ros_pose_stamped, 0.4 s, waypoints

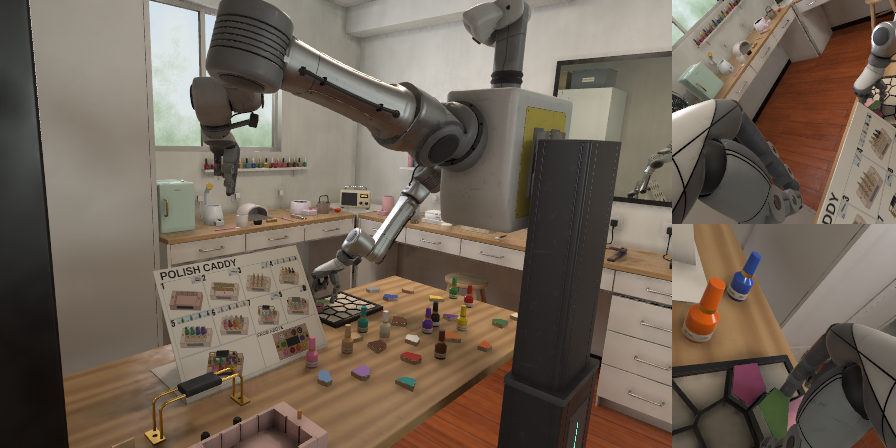R 633 -25 40, 2 2 -100, 73 69 3, 26, tips 14 21 134, 16 78 135, 7 48 68, -11 46 60. L 525 398 450, 2 -2 -100, -75 66 -3, 0, tips 17 -41 134, 20 -53 135, 7 -47 74, -11 -44 65. Base. Camera -398 973 579, 69 -70 -19, -71 -71 3
right_pose: {position: {x: 0.6326, y: -0.0247, z: 0.0398}, orientation: {x: 0.395, y: 0.919, z: 0.014, w: 0.003}}
right_gripper: {position: 0.0261}
right_thumb: {thumb_x: 0.0138, thumb_y: 0.0211, thumb_z: 0.1336}
right_index: {index_x: 0.0159, index_y: 0.0785, index_z: 0.1352}
right_middle: {middle_x: 0.0071, middle_y: 0.0484, middle_z: 0.0681}
right_ring: {ring_x: -0.0107, ring_y: 0.0462, ring_z: 0.0601}
left_pose: {position: {x: 0.5252, y: 0.3984, z: 0.4500}, orientation: {x: -0.411, y: 0.911, z: -0.013, w: 0.007}}
left_gripper: {position: 0.0000}
left_thumb: {thumb_x: 0.0170, thumb_y: -0.0406, thumb_z: 0.1336}
left_index: {index_x: 0.0201, index_y: -0.0533, index_z: 0.1351}
left_middle: {middle_x: 0.0072, middle_y: -0.0475, middle_z: 0.0740}
left_ring: {ring_x: -0.0107, ring_y: -0.0441, ring_z: 0.0655}
base: {forward: 0.0000, left: 0.0000, turn_left: 0.000}

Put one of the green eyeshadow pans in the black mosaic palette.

right_pose: {position: {x: 0.6339, y: -0.0243, z: 0.0289}, orientation: {x: 0.395, y: 0.919, z: 0.015, w: 0.004}}
right_gripper: {position: 0.0106}
right_thumb: {thumb_x: 0.0138, thumb_y: 0.0361, thumb_z: 0.1316}
right_index: {index_x: 0.0177, index_y: 0.0653, index_z: 0.1331}
right_middle: {middle_x: 0.0071, middle_y: 0.0484, middle_z: 0.0680}
right_ring: {ring_x: -0.0107, ring_y: 0.0454, ring_z: 0.0608}
left_pose: {position: {x: 0.5253, y: 0.3983, z: 0.4500}, orientation: {x: -0.411, y: 0.911, z: -0.013, w: 0.007}}
left_thumb: {thumb_x: 0.0180, thumb_y: -0.0437, thumb_z: 0.1326}
left_index: {index_x: 0.0200, index_y: -0.0562, index_z: 0.1350}
left_ring: {ring_x: -0.0107, ring_y: -0.0441, ring_z: 0.0654}
